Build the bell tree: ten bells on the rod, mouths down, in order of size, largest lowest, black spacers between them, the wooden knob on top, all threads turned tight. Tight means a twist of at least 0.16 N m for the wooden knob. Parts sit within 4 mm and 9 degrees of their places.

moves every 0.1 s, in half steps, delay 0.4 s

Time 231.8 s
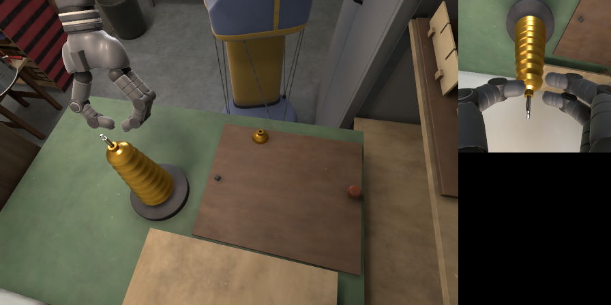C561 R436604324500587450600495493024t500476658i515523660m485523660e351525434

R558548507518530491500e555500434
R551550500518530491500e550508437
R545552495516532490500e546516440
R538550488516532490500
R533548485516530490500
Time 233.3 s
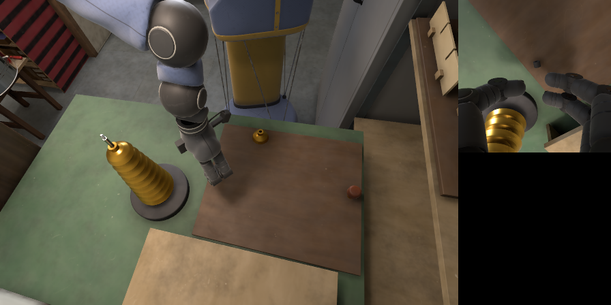C561 R472650320499600498555499416024t500476658i515523660m485523660e390530387

R502526502
hold
hold
hold
hold
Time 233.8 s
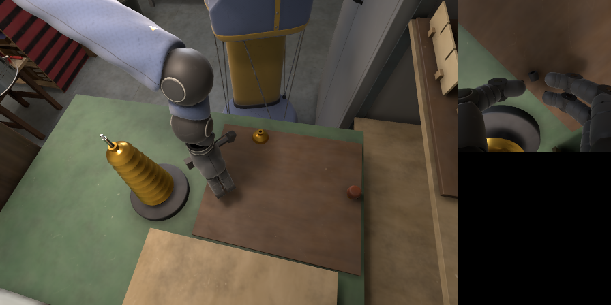C561 R473665319500600500551500414024t500476658i515523660m485523660e391541381

R501502504e502500498
R501508504
R501512504
R501514504
R502512502
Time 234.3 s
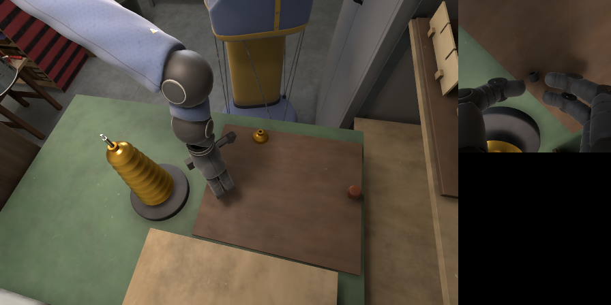C561 R473666319500600500551500414024t500476658i515523660m485523660e391542380

R502510502
R502506502
R502504502
hold
hold
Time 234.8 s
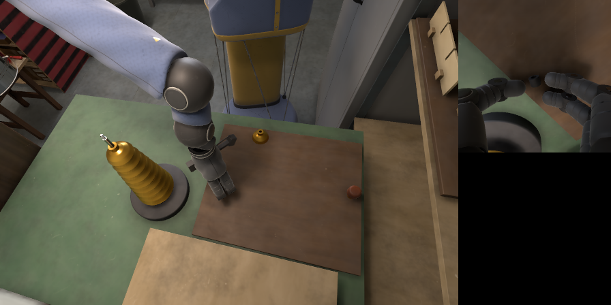C561 R473670319500600500551500414024t500476658i515523660m485523660e391543380

Rt500504500i500496500m500496500
Rt500505500i500495500m500495500
Ri500495500
Rt500503500i500495500m500495500
Rt500503500i500495500m500495500
Rt500503500i500495500m500495500
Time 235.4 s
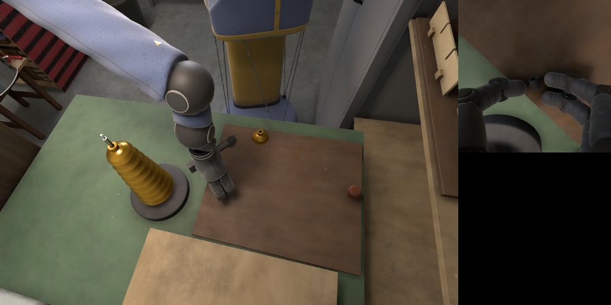C561 R473671319500600500551500414021t500478658i515521660m485521660e391544379

Rt500503500i500495500m500495500
Rt500501500i500498500m500495500
Rt500499500i500501500m500495500
Rm500495500
Rt500502499i500497499m500500499
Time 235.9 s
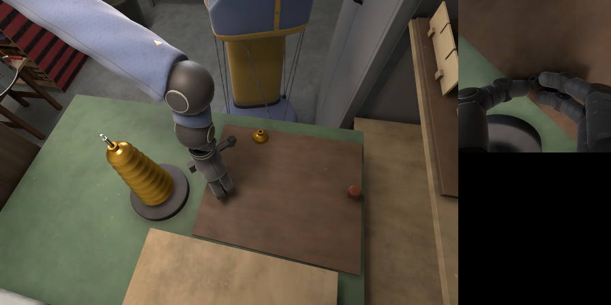C561 R473671319500600500551500414009t500483659i515514660m485514660e391544379

Rt500504498i500495498m500500499
R502496502t500506498i500494498m500500499
R502490502m500499499
R502486502498500502500i500495498m500498499
R504486503489494508500t500504498i500494497
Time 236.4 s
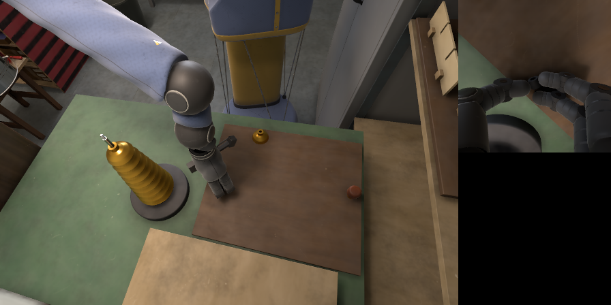C561 R473671319500600500551500414005t500483658i515514660m485508659e391544379

R506488503479486515500
R508490503477484519500m500499500
R506492501475484518500e529474496
R506494501473484516500e527476498
R506496501471484516500
